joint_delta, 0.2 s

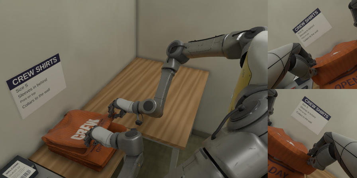R joints 61 36 -111 98 -23 -77 128, 650 -70 145, 59 5 -81, 80 6 59, 3, tips 16 37 135, 26 55 136, 6 57 137, -11 54 132. L joints 38 39 -83 101 -32 -76 108, 636 123 147, 59 4 -81, -81 -6 -59, 3, tips 17 -39 135, 26 -57 136, 10 -58 137, -11 -53 132. Torso joints 856. Base. Camera 190 588 854, 37 -74 -56, -90 -45 0

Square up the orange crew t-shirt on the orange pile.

R492497490506499492505497t506545477i492474486m499484491r500497499 L486500494503491499503497t507455475i493526487m495516491r500501500 B500500500
